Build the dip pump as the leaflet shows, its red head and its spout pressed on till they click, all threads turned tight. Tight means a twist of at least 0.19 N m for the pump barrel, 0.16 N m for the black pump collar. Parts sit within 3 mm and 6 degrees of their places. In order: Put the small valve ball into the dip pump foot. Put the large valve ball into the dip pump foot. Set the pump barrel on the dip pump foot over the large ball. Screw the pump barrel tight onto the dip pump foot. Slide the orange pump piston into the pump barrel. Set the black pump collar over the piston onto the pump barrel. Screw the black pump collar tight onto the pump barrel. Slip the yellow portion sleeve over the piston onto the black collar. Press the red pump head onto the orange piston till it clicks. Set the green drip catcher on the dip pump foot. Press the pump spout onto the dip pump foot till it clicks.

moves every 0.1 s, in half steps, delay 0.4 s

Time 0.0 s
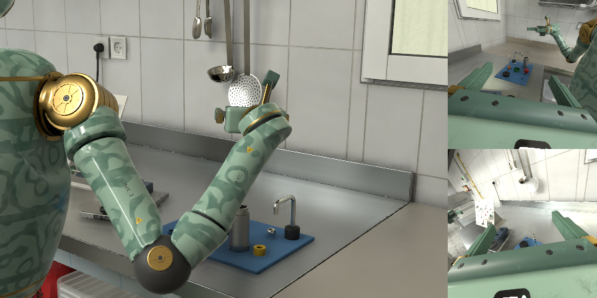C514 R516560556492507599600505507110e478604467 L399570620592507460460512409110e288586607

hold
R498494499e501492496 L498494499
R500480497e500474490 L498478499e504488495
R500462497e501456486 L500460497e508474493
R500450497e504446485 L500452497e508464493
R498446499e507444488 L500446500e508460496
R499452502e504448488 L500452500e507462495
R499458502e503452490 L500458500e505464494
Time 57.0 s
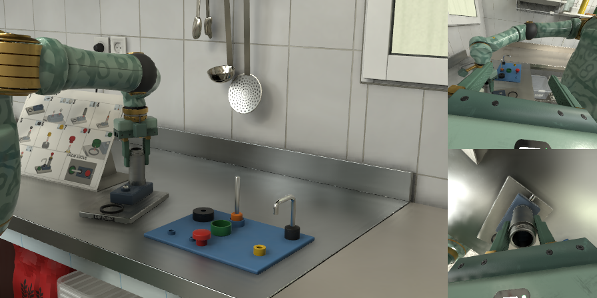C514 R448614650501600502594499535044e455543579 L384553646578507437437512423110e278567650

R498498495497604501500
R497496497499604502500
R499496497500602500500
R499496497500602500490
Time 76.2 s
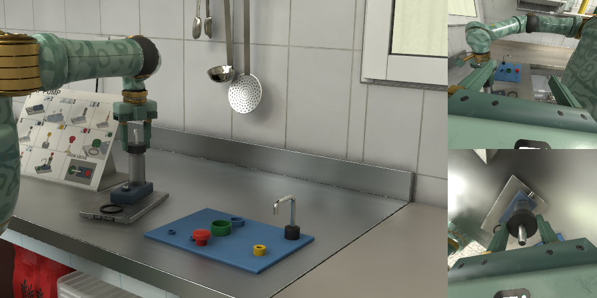C514 R448603650501600501592498540053e457534579 L384553645578507437437512423110e278568650

R496504498499604502500
R494504498499604502500
R494504498499604502500
R494504498499604502500
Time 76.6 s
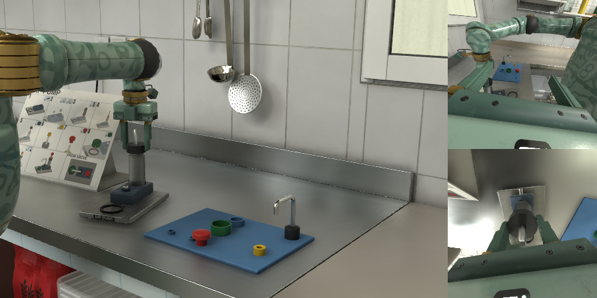C514 R449603650501600502593499464053e457535579 L384553645578507437437512423110e278568650

R494504498499604502500
R494504499499604502500
R496504500499604502500
R496502500501604503500e501520498
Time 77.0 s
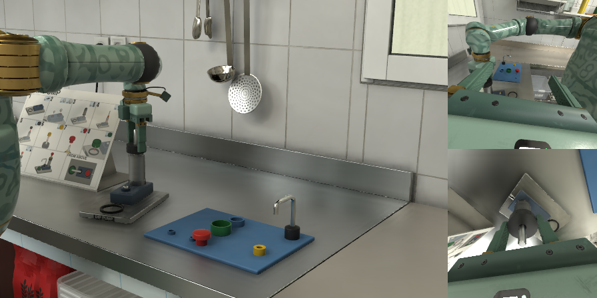C514 R449603650501600501542500409053e457537578 L384553645578507437437512423110e278568650

R496502500501604503500
R495502502499604502500
R495502502499600502500
R495502502501582503500
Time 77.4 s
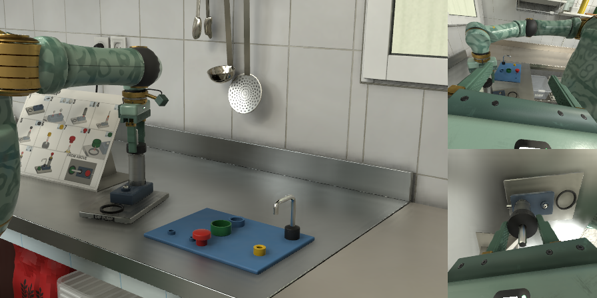C514 R449603649502600501467501406053e457539578 L384553645578507437437512423110e278568650

R497502503501560503500
R497502503501532503500
hold
hold
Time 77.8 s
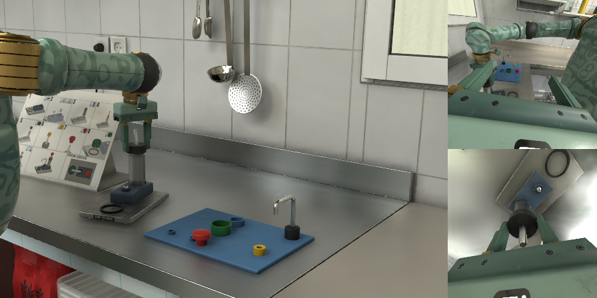C514 R449603649501600501408501462053e457543578 L384553645578507437437512423110e278567650

R500500500500500500500
hold
hold
hold
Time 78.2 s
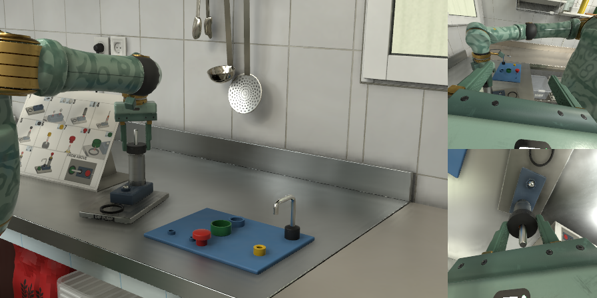C514 R449603649501600501402501481053e457544578 L384553645578507437437512423110e278567650

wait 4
R500500500500496500510
R499500502500480500500
R497502501500458500500
R497502501500430500500
R498500499502408501500
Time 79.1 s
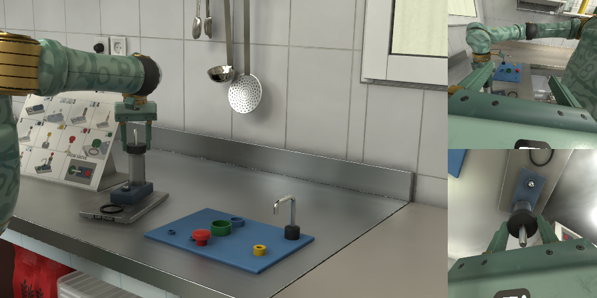C514 R449603649501600501402501481053e457544577 L384553645578507437437512423110e278567650

R499498497500398500500
R501498498500398500500
R500498500500398500500
R498500499500398500500
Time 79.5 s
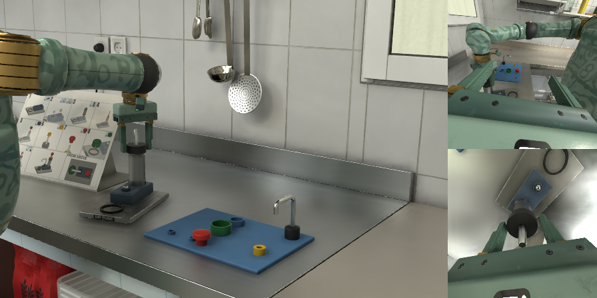C514 R448604649501600501417501444063e457543578 L384553645578507437437512423110e278567650

R498500499500398500500
R501500498500398500500
R501500498500398500500
R501498498500398500500
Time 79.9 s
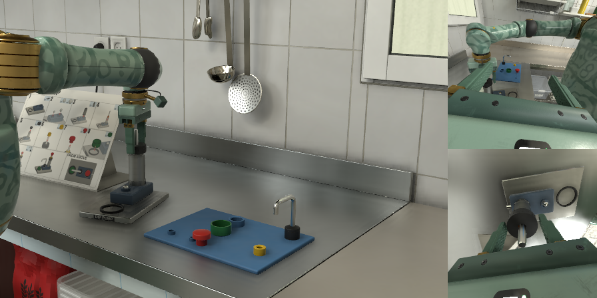C514 R448604649501600501480501402063e457540578 L384553645578507437437512423110e278567650

R498498499502398501500
R498500499502396501500
R501500498500398500500
R501498498500398500500
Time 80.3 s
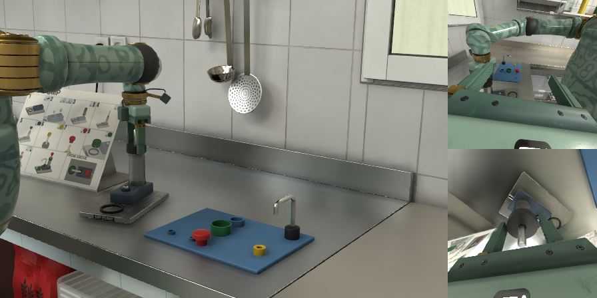C514 R448604649501600501553500415063e457537578 L384553645578507437437512423110e278567650

R501498498500398500500
R499500497500398500500
R498500499500398500500
R500498500500398500500
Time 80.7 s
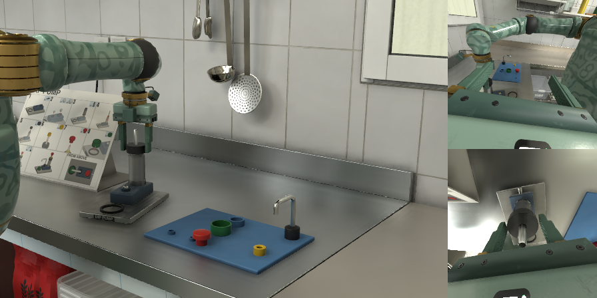C514 R448604649501600501597499477063e457535579 L384553645578507437437512423110e278567650

R501498498502398501500
R501500498502396501500
R501500498500396500500
R498500499500398500500
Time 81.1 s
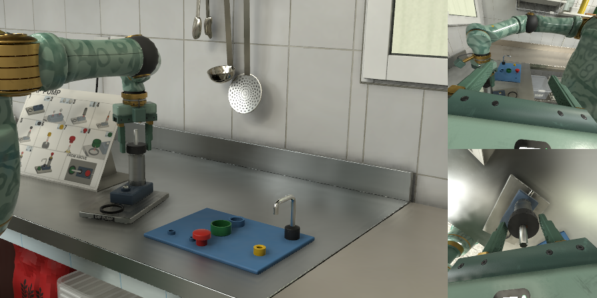C514 R448604649501600501586499551063e456533579 L384553645578507437437512423110e278567650

R498498499500398500500
R498498499500398500500
R501500498500398500500
R501500498500402500500
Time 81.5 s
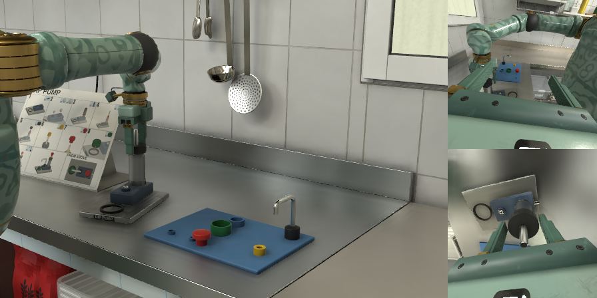C514 R448604649501600501526499597063e457532579 L384553645578507437437512423110e278567650

R500498500500420500500
R498498499500442500500
R499500497500468500500
hold
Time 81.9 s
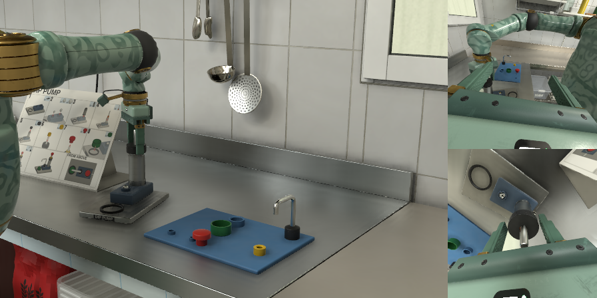C514 R448604649501600501452499587063e456530579 L384553645578507437437512423110e278567650

hold
hold
R500498500500522500485
R500498500500546500500
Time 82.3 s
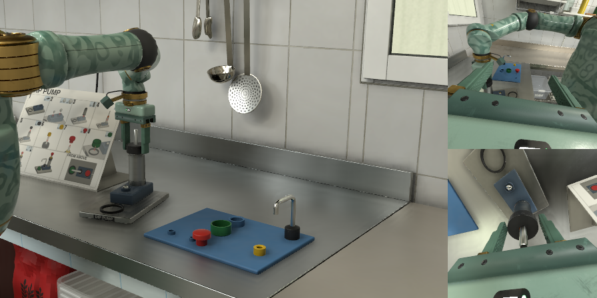C514 R448604649501600501423500564063e456530579 L384553645578507437437512423110e278567650

R501500498500572500500e503508499
R501500498500592500500
R501500498498602499494
R502500496498604499500
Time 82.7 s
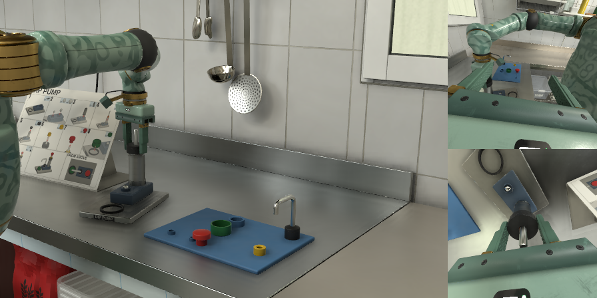C514 R448604649501600501431500572053e456530579 L384553645578507437437512423110e278567650

R502500496500602500500
R502498496498602499500
R502498494497602501500
R502498494500604500500
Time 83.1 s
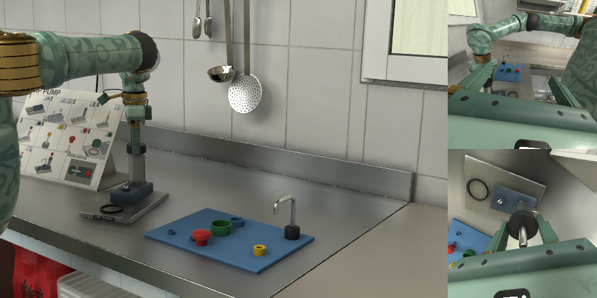C514 R448604650501600501492499600053e456531579 L384553646578507437437512423110e278567650

R501498494498604499500
R501498492497604501500e503514497
R501498492497602501500
R499498491497602501500
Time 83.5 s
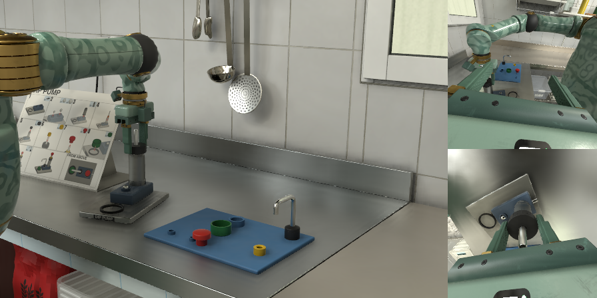C514 R448604650501600502563498577053e456532579 L384553646578507437437512423110e278567650

R499498491497604501500
R497498492497604501500
R497498492499602502500
R497498492499602502500
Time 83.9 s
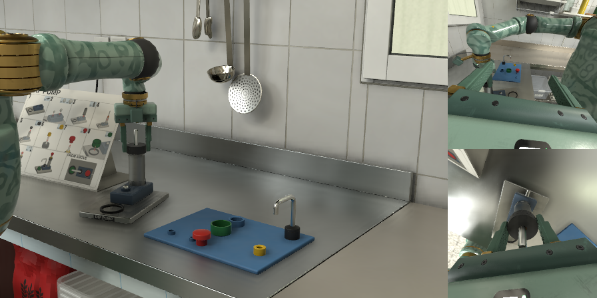C514 R449604650501600502599499511053e457535579 L384553646578507437437511423110e278567650

R495498491499604502500
R494498493499604502500
R494498493498602504500
R493498495499602502500
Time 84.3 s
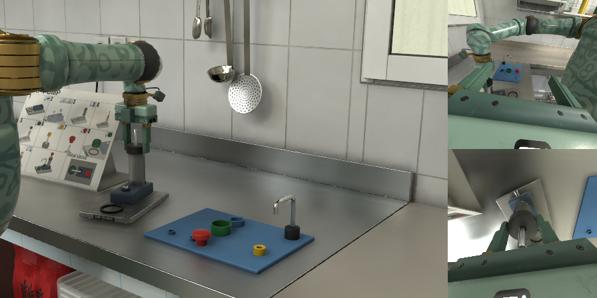C514 R449604650502600502579500439053e457536578 L384553646578507437437512423110e278567650

R493498495499602502500
R493498497499602502500
R494498498499602502500
R494496498501602503500
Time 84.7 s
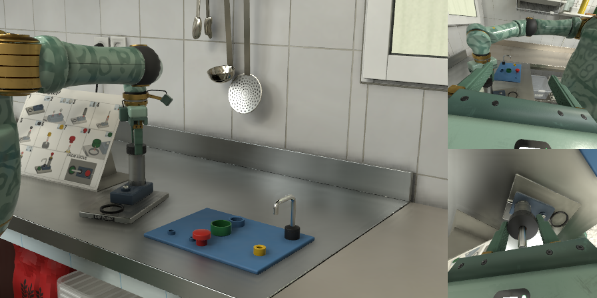C514 R449604649501600501513501401053e457538578 L384553646578507437437512423110e278567650

R494496499499602502500
R496496500499600502500
R496496500501582503500
R496496500501558503500
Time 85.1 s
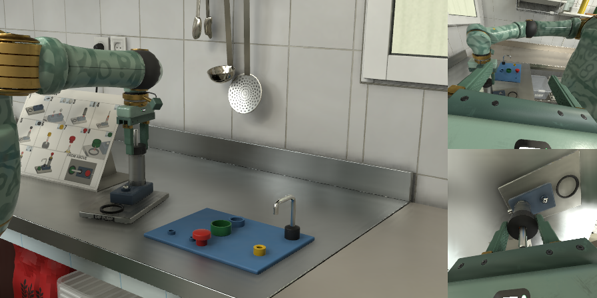C514 R449604649501600501433502426053e458541577 L384553645578507437437512423110e278567650

R497496501502530501500
R497496501500510500500
hold
hold
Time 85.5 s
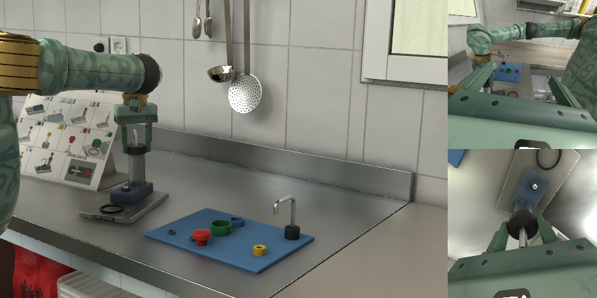C514 R449605649501600501404501473053e457543577 L384553645578507437437512423110e278567650

R497496501502478501510
R497496501502452501500
R497498501500426500500
R500500500500408500500
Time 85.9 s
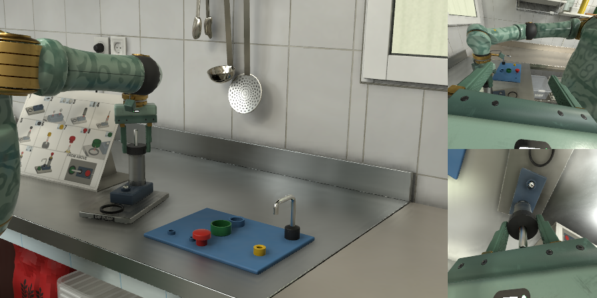C514 R449605649501600501402501482053e457543577 L384553645578507437437512423110e278567650

R501500498500400500500
R501498498500398500500e500496500
R499498497500398500500
R498500499500398500500
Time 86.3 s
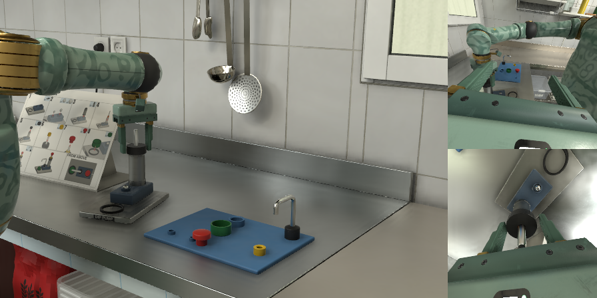C514 R448604649501600501417501444063e457542578 L384553645578507437437512423110e278567650

R500500500500398500500
R498500499500398500500
R501498498502396501500
R501498498502396501500
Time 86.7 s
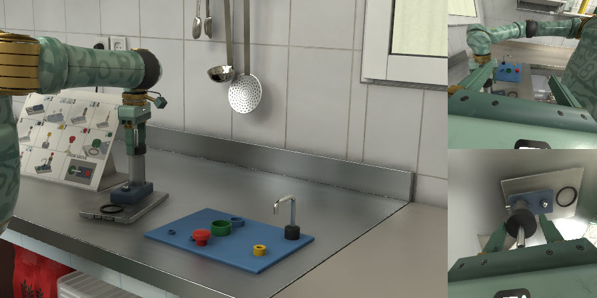C514 R448604649501600501479501402063e457540578 L384553645578507437437512423110e278567650

R501500498500398500500
R498500499500398500500
R498498499500398500500
R501498498502398501500
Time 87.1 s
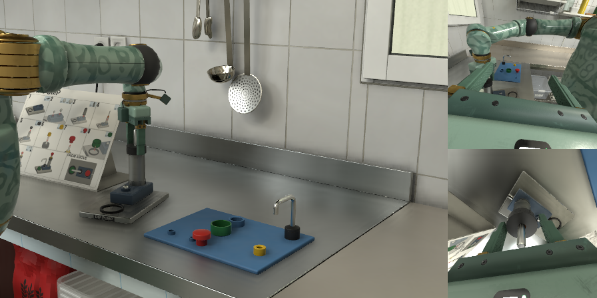C514 R448604649501600501554500416063e457538578 L384553645578507437437512423110e278567650

R501498498502398501500
R501500498500398500500
R498500499500398500500
R498500499500398500500
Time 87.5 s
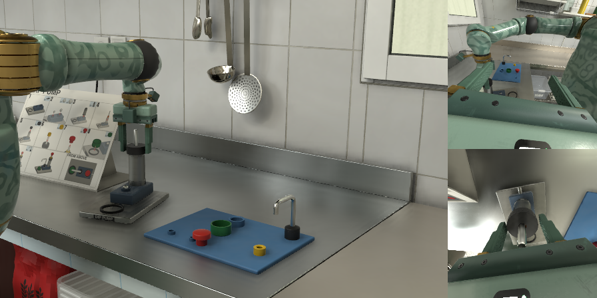C514 R448604649501600501597499477063e457536579 L384553645578507437437512423110e278567650

R500498500502398501500
R501498498502398501500
R501498498500398500500
R501500498500398500500
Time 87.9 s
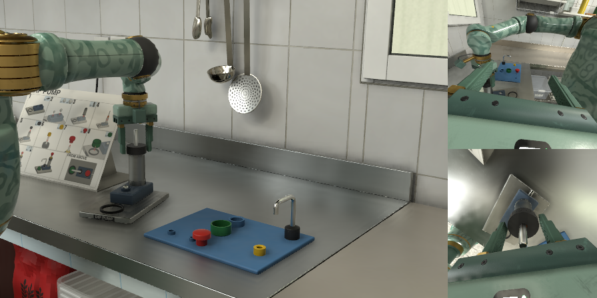C514 R448604649501600501586499551063e457534579 L384553645578507437437512423110e278567650

R500500500500396500500
R498500499500396500500
R498498499500398500500
R501498498500402500500
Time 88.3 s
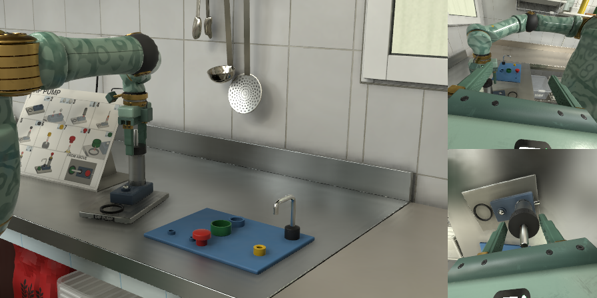C514 R448604649501600501526499596063e457532579 L384553645578507437437512423110e278567650

R501498498500420500500
R499500497500442500500
R498500499500468500500
hold
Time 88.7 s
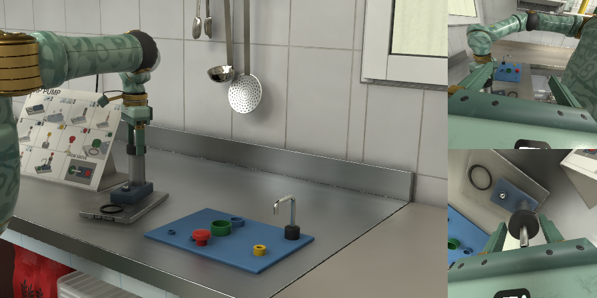C514 R448604649501600501451500587063e456531579 L384553645578507437437512423110e278567650

hold
hold
R501500498500522500484
R501500498500546500500
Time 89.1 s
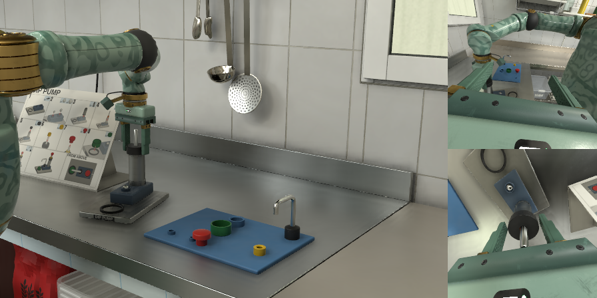C514 R448604649501600501423500564063e456530579 L384553645578507437437512423110e278567650

R500500500500572500500
R503500499500592500500
R503500497500602500500
R503498497500604500500e506512496
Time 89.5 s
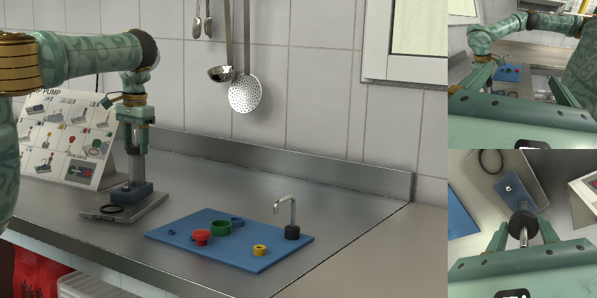C514 R448604649501600501431500572053e456530579 L384553645578507437437512423110e278567650

R504498495498604499500
R504498495500604500500
R503498493498604499500
R503498493498604499500
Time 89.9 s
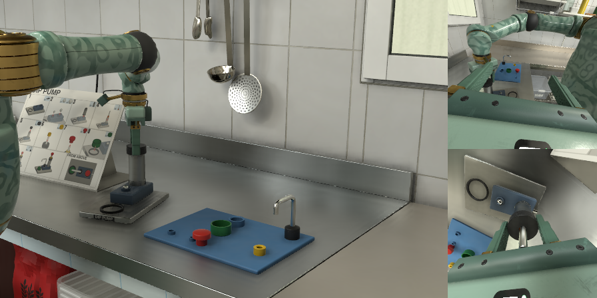C514 R448604650501600501491499600053e456531579 L384553646578507437437512423110e278567650

R503498493498604499500
R502498490497604501500
R502498490497604501500
R500498489497606501500
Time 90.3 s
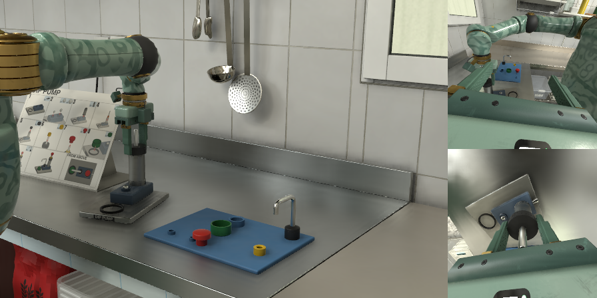C514 R448605650501600501563498578053e456533579 L384553646578507437437512423110e278567650

R500498489497604501500
R498498490497604501500
R498498490497604501500
R498498490497604501500
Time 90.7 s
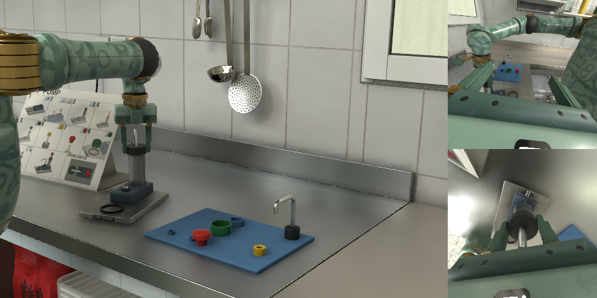C514 R448605650501600502599499511053e457535579 L384553646578507437437511423110e278567650

R497498492497604501500
R495498491499604502500
R495498491499604502500
R494498493499602502500
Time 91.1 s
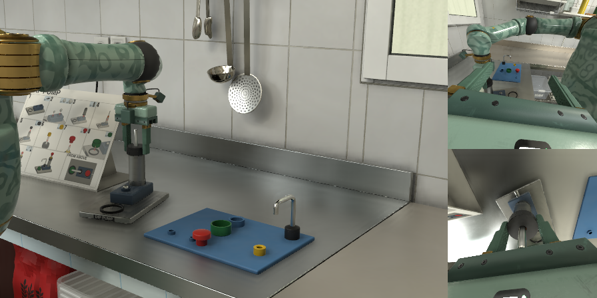C514 R449605650501600502579500439053e457536578 L384553646578507437437511423110e278567650

R494496493499602502500
R493496495499604502500e500518500
R495496496499604502500
R494496498501602503500
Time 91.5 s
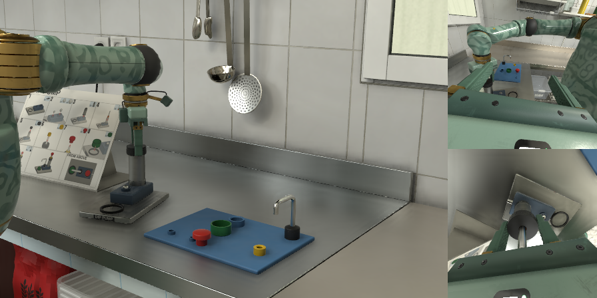C514 R449605649502600501513501401053e457538578 L384553646578507437437511423110e278567650

R494496498501602503500
R496496498501600503500
R496496500501582503500
R496496500499558502500
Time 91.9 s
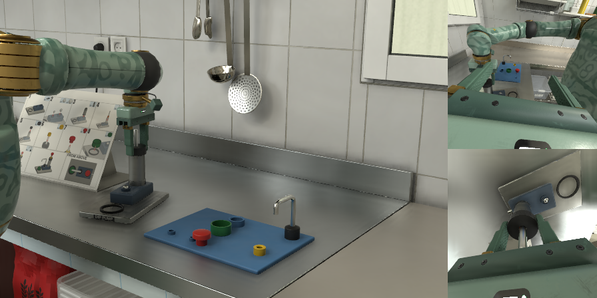C514 R449605649502600501441502420053e457541578 L384553645578507437437512423110e278568650

R497496501499532502500
hold
hold
R497496501502478501510
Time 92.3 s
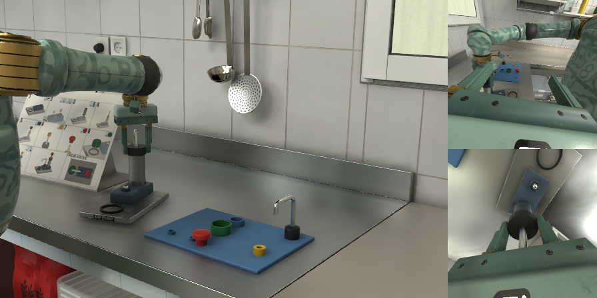C514 R449605649501600501404501473053e457544577 L384553645578507437437512423110e278568650

R498496499502452501500
R498496499499426502500
R498498499499408502500
R498500499500398500500
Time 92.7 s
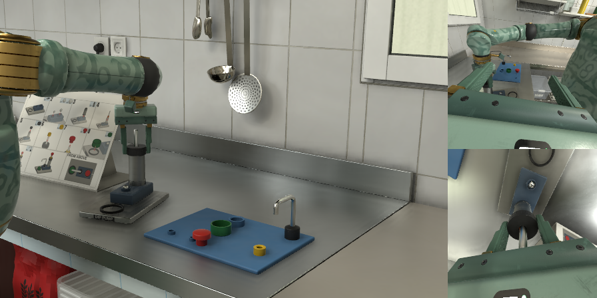C514 R449605649501600501402501480053e457544577 L384553645578507437437512423110e278568650

R501500498500398500500
R501498498500398500500
R500500500502398501500
R498500499502398501500
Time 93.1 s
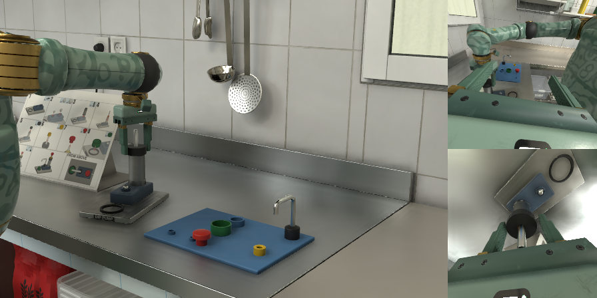C514 R448605649501600501429501429063e457542578 L384553645578507437437512423110e278568650

R501498498500398500500
R501498498500398500500
R498500499502396501500
R498500499503396499500
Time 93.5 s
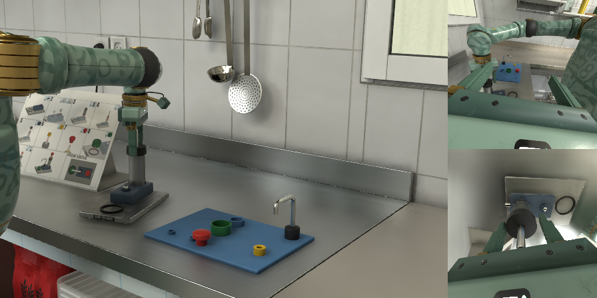C514 R448605649500600501498501400063e457539578 L384553645578507437437512423110e278568650

R501498498500398500500
R501498498500398500500
R500498500500398500500
R501500498500398500500
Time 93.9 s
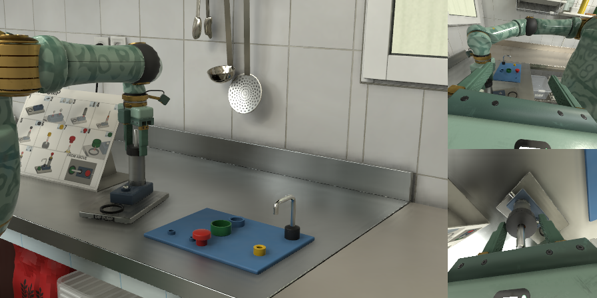C514 R448605649500600501569500428063e457537578 L384553645578507437437512423110e278568650

R501500498502398501500
R499500497502398501500
R500498500500398500500
R500498500500398500500
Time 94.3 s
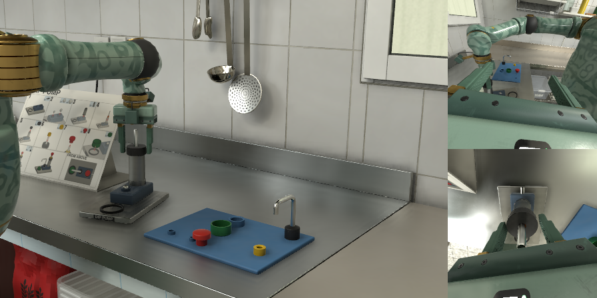C514 R448605649501600501600499506063e457535579 L384553645578507437437512423110e278568650

R498498499500398500500
R499500497500398500500
R501500498500398500500
R501498498500398500500
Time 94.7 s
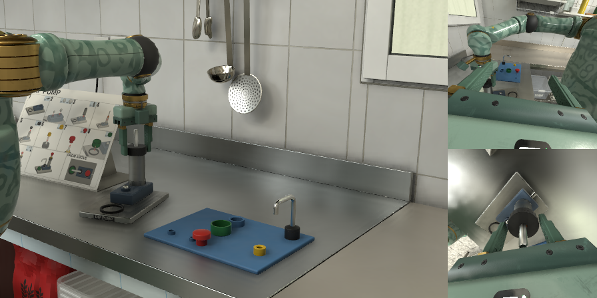C514 R449605649501600501575499567063e457533579 L384553645578507437437512423110e278568650

R500498500500396500500
R498500499499396502500
R498500499499402502500
R501500498502420501500
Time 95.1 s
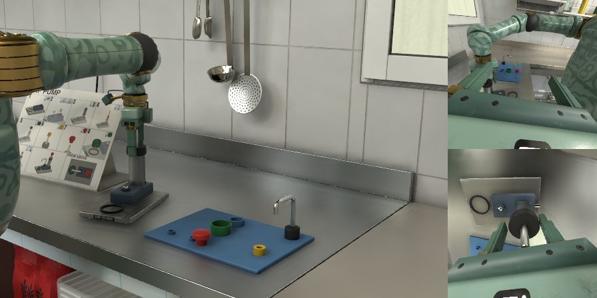C514 R449605649501600501507499600063e456532579 L384553645578507437437512423110e278568650

R501498498502442501500
R499498497500468500500
hold
hold
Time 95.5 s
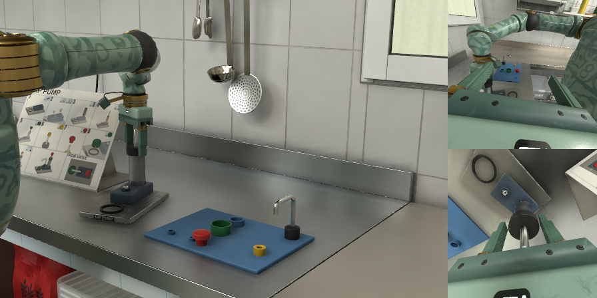C514 R448605649501600501438500578063e456531580 L384553645578507437437512423110e278568650

R500500500
hold
R500500500500504500484
R500498500500522500500
